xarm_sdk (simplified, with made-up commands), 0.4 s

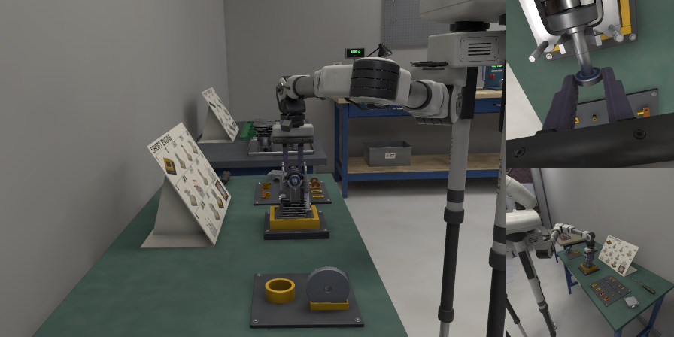R 615 -52 975, 1 0 -100, 100 -1 1, 27. Base. Camera 666 1247 1290, 5 -97 -23, -100 -4 -4
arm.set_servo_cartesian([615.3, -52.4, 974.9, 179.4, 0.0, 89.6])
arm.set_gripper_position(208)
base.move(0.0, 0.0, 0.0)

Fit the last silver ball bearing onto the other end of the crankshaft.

arm.set_servo_cartesian([614.9, -30.8, 975.0, 179.4, 0.0, 89.6])
arm.set_gripper_position(0)
base.move(0.0, -0.1, 0.0)
